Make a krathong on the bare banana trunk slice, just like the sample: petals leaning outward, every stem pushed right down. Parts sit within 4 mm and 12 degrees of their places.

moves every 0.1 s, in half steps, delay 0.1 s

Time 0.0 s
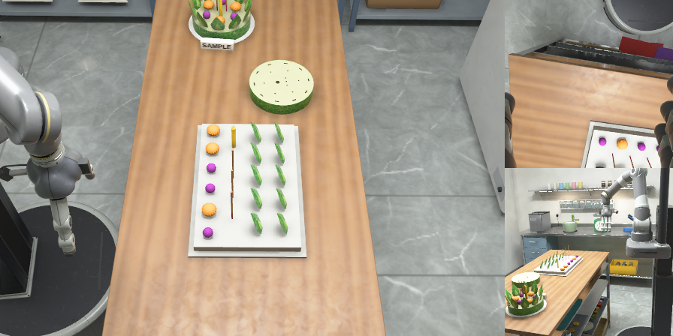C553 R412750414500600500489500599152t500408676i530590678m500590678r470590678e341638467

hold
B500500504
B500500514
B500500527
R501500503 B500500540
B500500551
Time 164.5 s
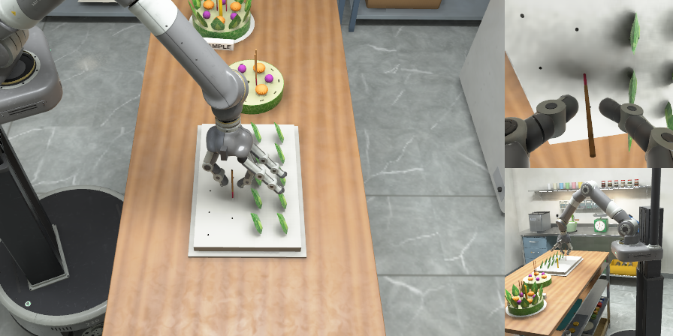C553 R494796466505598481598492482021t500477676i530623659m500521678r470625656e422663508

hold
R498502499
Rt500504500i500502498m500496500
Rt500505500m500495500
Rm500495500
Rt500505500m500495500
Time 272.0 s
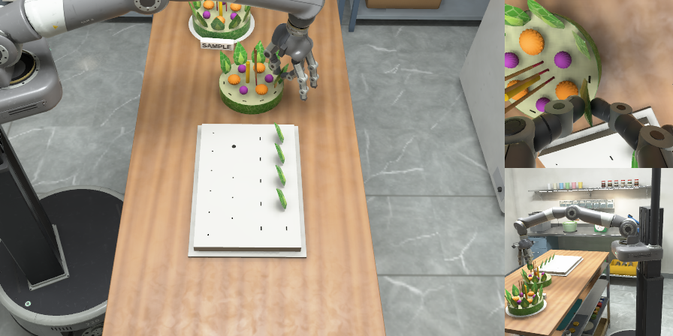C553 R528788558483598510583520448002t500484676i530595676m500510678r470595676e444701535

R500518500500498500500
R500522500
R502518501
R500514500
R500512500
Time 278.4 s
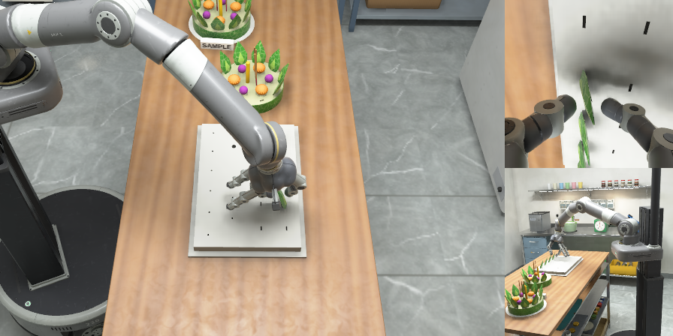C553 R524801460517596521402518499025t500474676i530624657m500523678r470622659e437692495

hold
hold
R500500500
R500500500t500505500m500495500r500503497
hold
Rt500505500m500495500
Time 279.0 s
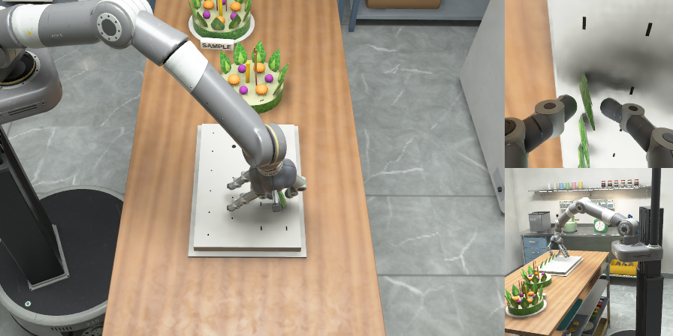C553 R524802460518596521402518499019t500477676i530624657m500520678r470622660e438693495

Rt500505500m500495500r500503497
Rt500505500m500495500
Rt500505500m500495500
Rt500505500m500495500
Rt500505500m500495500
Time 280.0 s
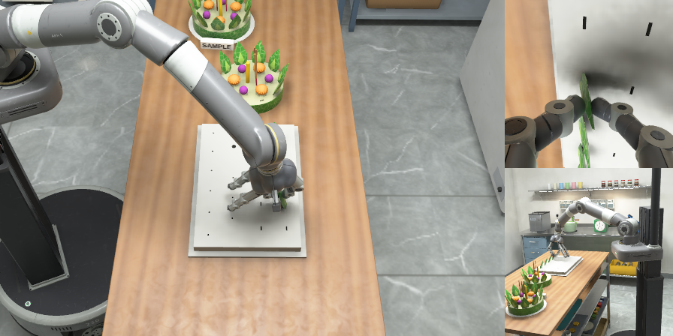C553 R524802460518596521402518499002t500485676i530621660m500511678r470619662e438693495

R500486500t500508497i500492506m500489495r500492506
R500474500i500492506r500492506e491484496
R497466501i500492505r500492505
R498466499i500492505r500493504
R500472500i500492505
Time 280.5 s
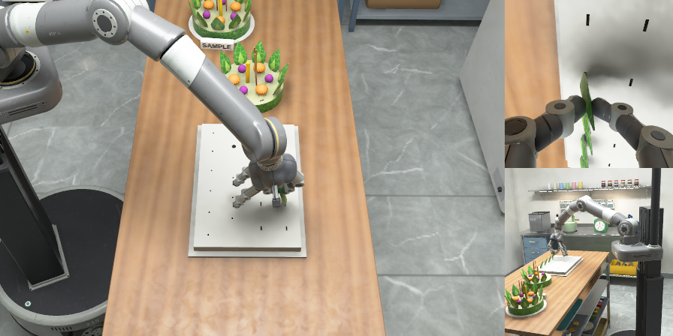C553 R524795460518596521402519500002t500485676i530608669m500511678r470607671e436689495

R502484501i500492505r500494503
R500492500i500492505r500493504
Ri500491504r500493504
hold
hold
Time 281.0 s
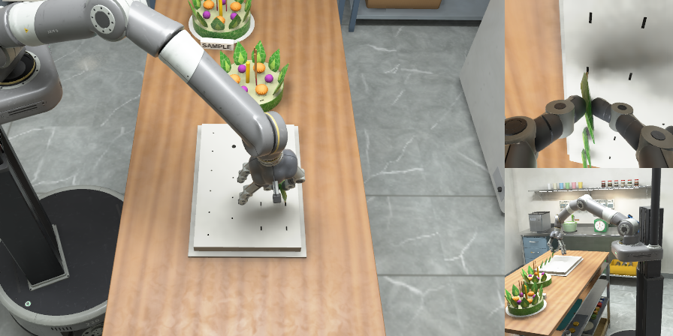C553 R524793460518596521402518499002t500485676i530596675m500511678r470598675e435688495

R499490502
R498474504
R495452511500498500500
R492436523500496500500
R485428544500490500500
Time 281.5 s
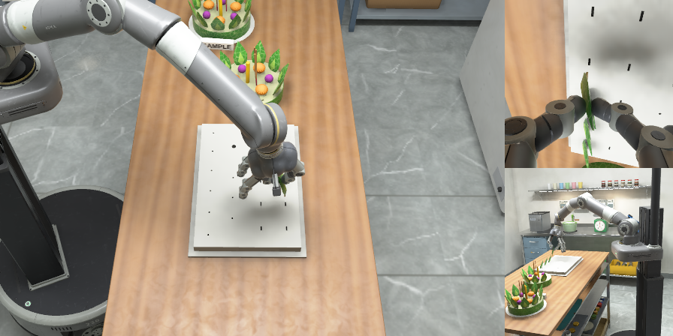C553 R523783463518596522402519498002t500485676i530595676m500511678r470598675e433682498

R474432563500486500500
R467446582500484500500
R463462593500480500500
R462478599500478500500
R462488599502478501500
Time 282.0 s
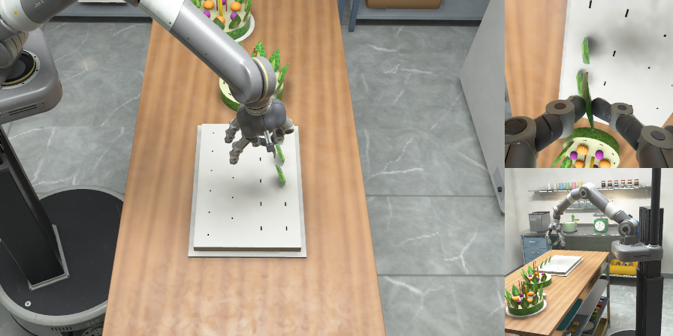C553 R514770485516596524404520482002t500485676i530595676m500511678r470598675e423664510

R459498600502478501500
R460504598500478500500
R461510601500480500500
R461514601501480503500e477478527
R461518596501478503500
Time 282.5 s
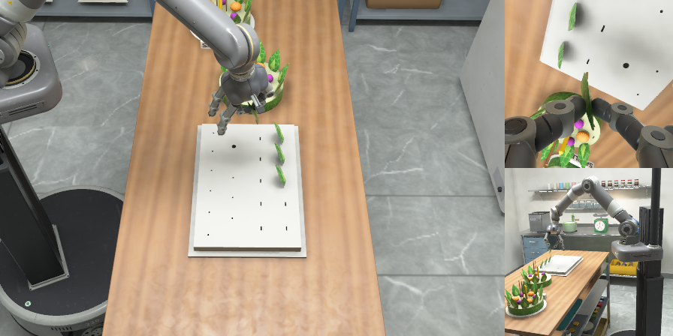C553 R503772513511596527409521463002t500485676i530595676m500511678r470598675e415655520

R461522596502478501500
R462526599503480499500
R463530597501480498500
R462534595500480500500
R463536591500482500500
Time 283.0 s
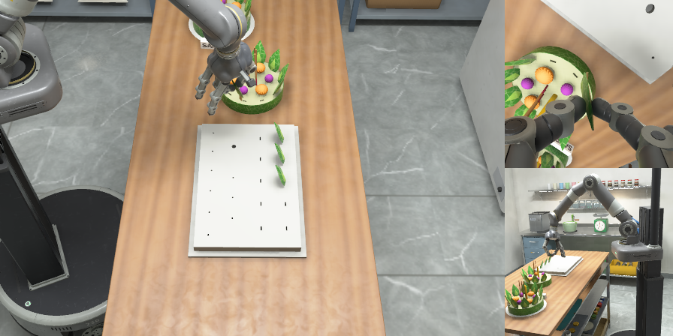C553 R492780539506595529418521446002t500485676i530595676m500511678r470598675e411652528

R468536580502484501500
R475534565502486501500
R484528541500490500500
R491520520
R497510507
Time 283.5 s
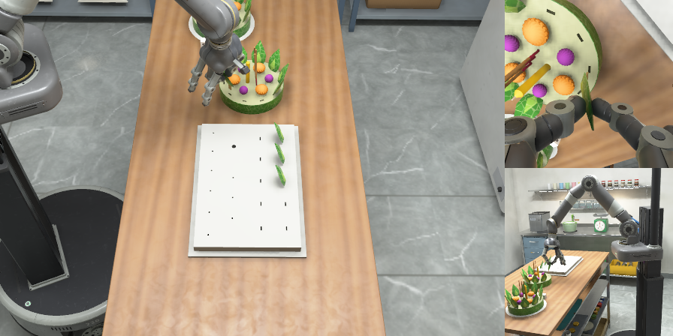C553 R486788555503595530425521438002t500485676i530595676m500511678r470598675e413654533

hold
R500500500
hold
R500500500
R502508501
R504516502500498500500
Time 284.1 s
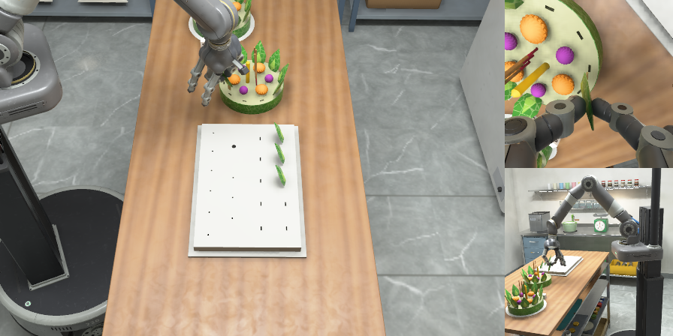C553 R486789555503595530425522438002t500485676i530595676m500511678r470598675e413654533

R504520502
R502518501
R499516502
R500512500
R500512500
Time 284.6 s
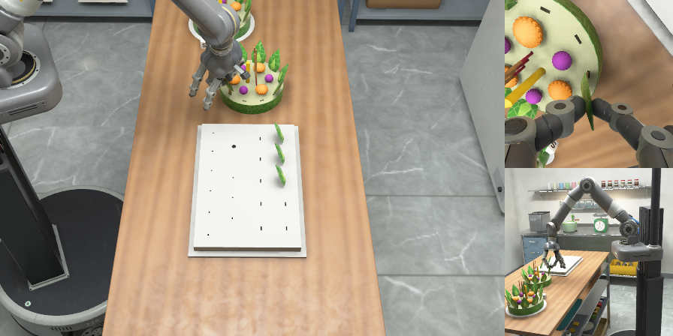C553 R487794555502595530425521437002t500485676i530595676m500511678r470598675e416657533

R500512500
R500516500
R500518500
R500518500
R500516500e510508492
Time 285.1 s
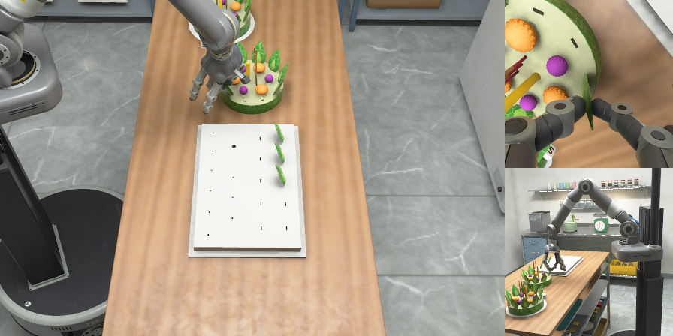C553 R487798555502595530425521437002t500485676i530595676m500511678r470598675e419659533

R500510500
hold
hold
Rt500506497m500492497r500499500
Rt500502499m500497499
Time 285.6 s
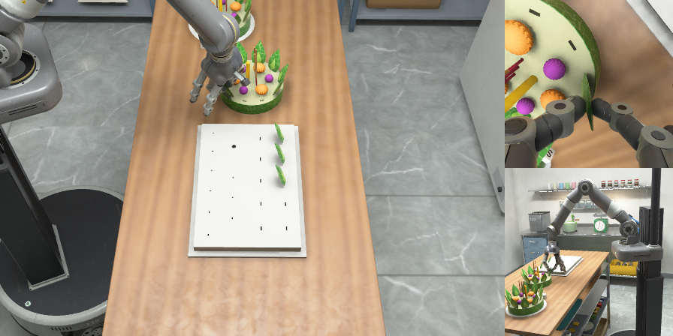C553 R487800555502595530425522437003t500485676i530595676m500512678r470597676e419660532

R500500500t500499500m500501500r500501500
Rt500498500m500502500r500501500
R500500500t500497500m500503500
Rt500495500m500504500
Rt500490500i500513493m500510500r500513492
Rt500492500i500520489r500519488
Rr500520487
Ri500516489r500514489
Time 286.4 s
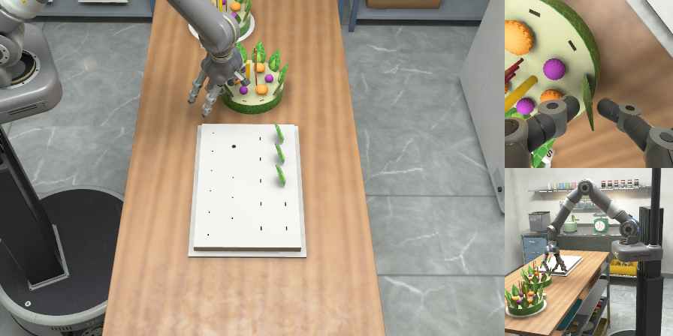C553 R487800555502595530425522437023t500476676i530609668m500522678r470612667e419660532

Ri500511492r500509493
Ri500509493
R500496500r500503497
R496488498i500502498r500505496
R496480494
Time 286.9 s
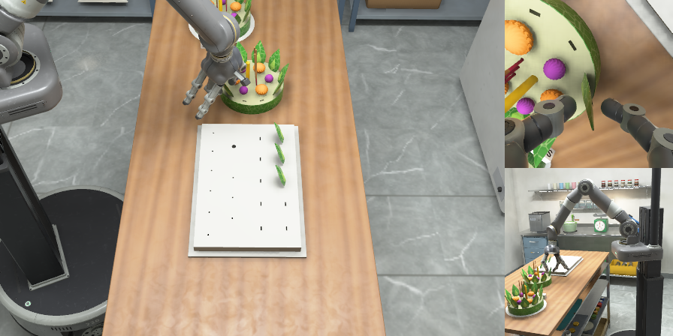C553 R487799555503595530425522437025t500474676i530624658m500523678r470620661e419659532

R500474485500502500500
R509472471499508502500
R519474447499514502500
R529476425500518500500
R536478411500522500500
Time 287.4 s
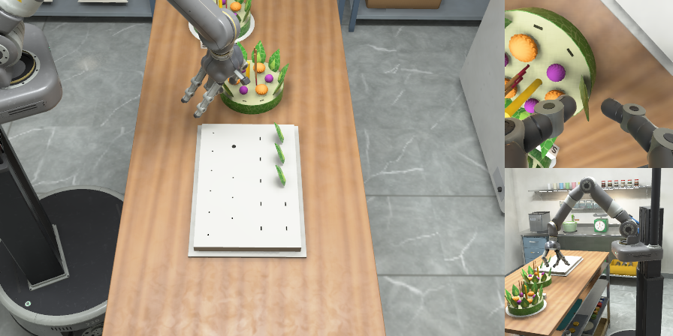C553 R489792546504596529421521443025t500474676i530624657m500523678r470623658e416656529

R541480404500526500500
R544482402500526500500
R544486403499526502500
R543488401499526502500
R544488402500526500500e518522464
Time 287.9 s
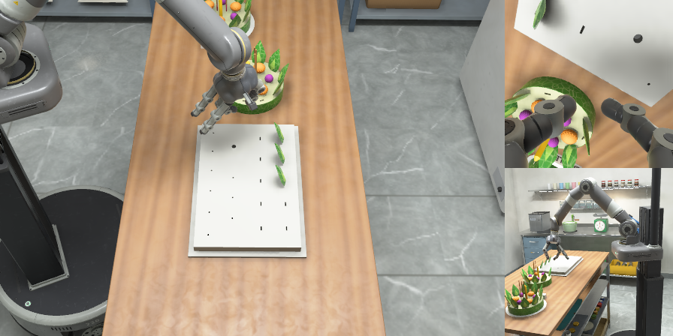C553 R501787520510596527409520464025t500474676i530624657m500524678r470623658e420660522

R544490403500526500500e521524463
R544492402497526501500e524528467
R545496404497526501500
R543500405500526500500
R538504416501522498500
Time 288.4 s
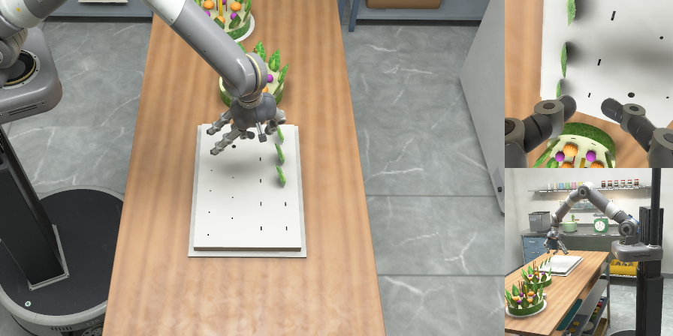C553 R514785493515596523402518487025t500474676i530624657m500524678r470623658e427669512

R531510431499518497500
R521512454498512499500
R513512477498506499500
R504508491
hold
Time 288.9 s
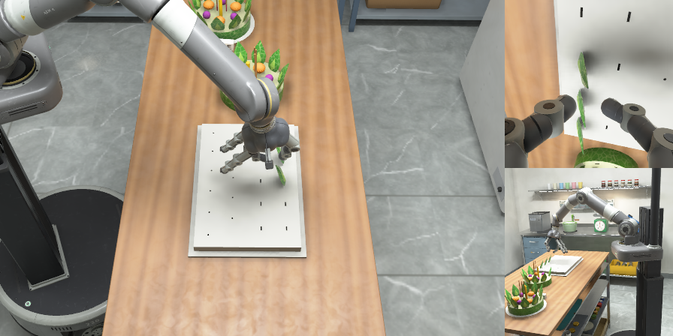C553 R520788479518596521402518499025t500474676i530624657m500524678r470623658e431675507

hold
hold
R502508501500502500500
R504516500
R509530500
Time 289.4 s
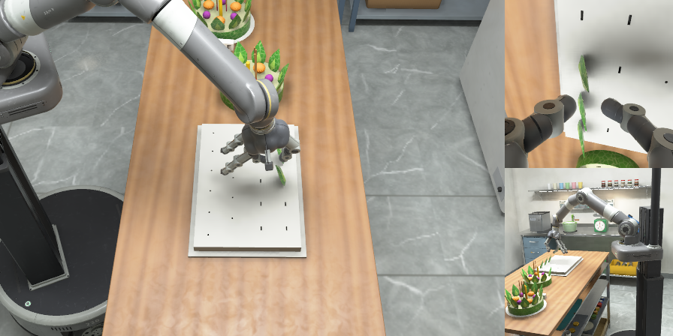C553 R520788479518596521402519500025t500474676i530624657m500524678r470623658e431675507

R513540501
R514546502
R513544501
R509532500
R504520500
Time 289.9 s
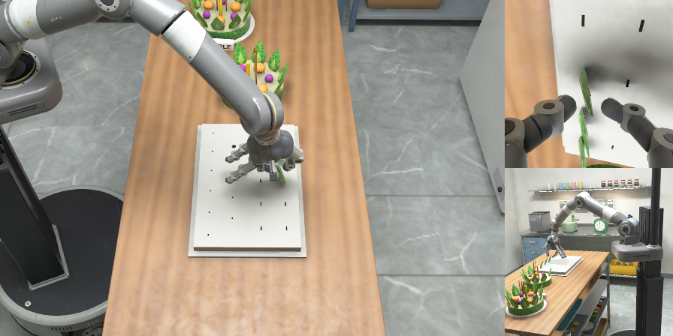C553 R523800479518596521402518500025t500474676i530624657m500524678r470623658e436684506

R502510501
R502504501
hold
hold
Rt500504500m500496500r500501499
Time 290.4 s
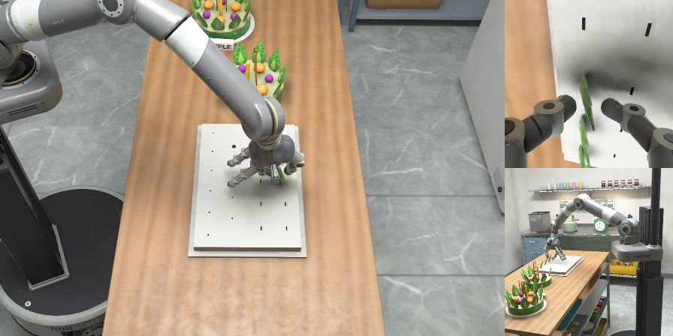C553 R524802479518596521402519500025t500474676i530624657m500524678r470623658e437685506

Rm500495500
Rt500505500
Rt500505500m500495500r500502498
Rt500504500m500495500
Rt500504500m500495500
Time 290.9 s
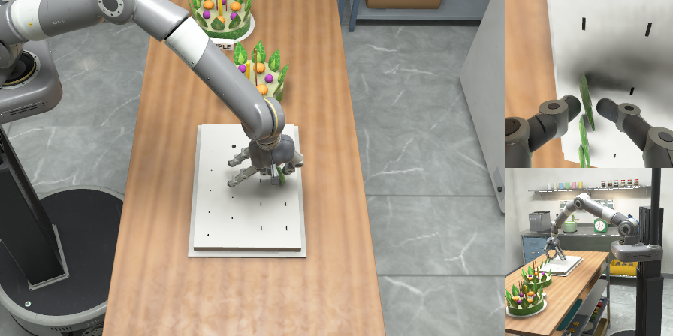C553 R524802479518596521402519500013t500480676i530624657m500517678r470622659e437685506

Rt500504500m500495500
Rt500504500m500495500
Rt500504500m500495500
Rt500499500m500499500
Rt500502499i500499501m500495498r500502498
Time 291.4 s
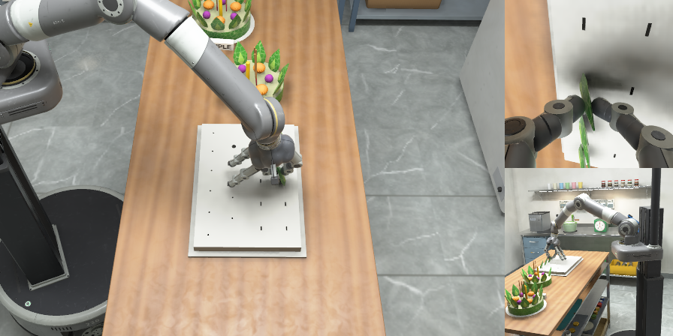C553 R524802479518596521402519500005t500484676i530624657m500512679r470622659e437685506

Rt500505498i500493506m500491496r500498501
R500498500t500508497m500489495r500494505
R500490500i500492506r500492506
R500482500t500508497i500492506m500489496r500494505
R500472500i500492506r500496503
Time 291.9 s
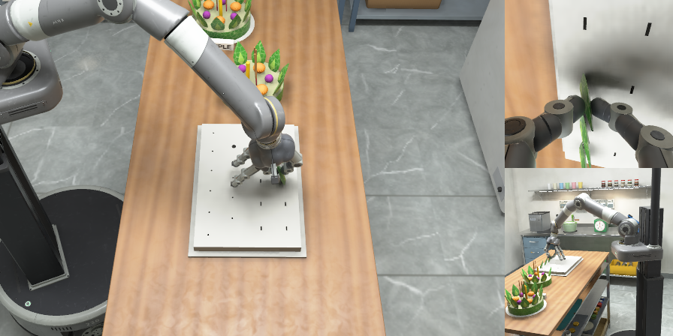C553 R524800479518596521402519500002t500484676i530615664m500511678r470611668e436684506

R499464502i500492505r500498501
R497468501i500492505r500498501
R498476499i500492505
R501488498i500492505r500496502
Ri500492505r500495503
